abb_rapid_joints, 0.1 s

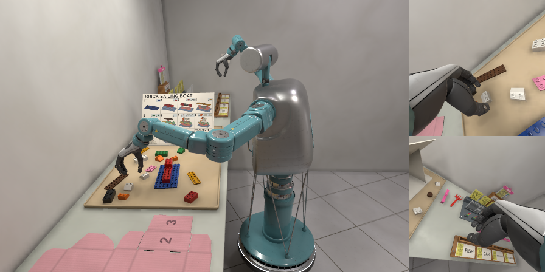R joints 131 70 -66 114 91 -110 49, 426 -349 324, -1 0 -100, 99 -14 -1, 16, tips 15 31 124, 21 63 125, 4 62 125. L joints 90 77 -70 88 69 -66 32, 566 530 88, 0 0 -100, -94 -33 0, 44, tips 15 -17 124, 21 -77 125, 4 -76 125. Torso joints 218. Base. Camera -44 1271 617, 33 -86 -40, -94 -34 -5
T_ROB_R: MoveAbsJ [131.0,69.8,-65.7,113.8,91.1,-110.1,49.5], vmax, fine, tool0;
T_ROB_R: g_MoveTo 16.5;
T_ROB_R: Set_thumb [15.3,31.1,124.3];
T_ROB_R: Set_index [20.8,62.7,125.0];
T_ROB_R: Set_middle [4.2,62.4,125.1];
T_ROB_L: MoveAbsJ [90.2,77.4,-70.1,87.7,68.8,-66.1,31.6], vmax, fine, tool0;
T_ROB_L: g_MoveTo 44.4;
T_ROB_L: Set_thumb [15.2,-16.9,124.2];
T_ROB_L: Set_index [21.0,-76.6,125.3];
T_ROB_L: Set_middle [3.7,-75.9,124.8];
Set_torso [217.6];
Set_base [0.0,0.0,0.0];

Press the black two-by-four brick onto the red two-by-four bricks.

T_ROB_R: MoveAbsJ [131.0,69.7,-65.7,113.8,91.1,-110.1,49.5], vmax, fine, tool0;
T_ROB_R: Set_thumb [15.2,31.3,124.2];
T_ROB_R: Set_index [20.8,63.3,124.9];
T_ROB_R: Set_middle [4.2,63.2,125.0];
T_ROB_L: MoveAbsJ [90.2,72.1,-69.1,72.7,70.1,-63.5,22.3], vmax, fine, tool0;
T_ROB_L: g_MoveTo 44.6;
T_ROB_L: Set_thumb [15.2,-16.6,124.2];
T_ROB_L: Set_index [20.7,-76.7,125.2];
T_ROB_L: Set_middle [3.8,-76.5,125.2];
Set_base [-0.1,0.2,0.0];
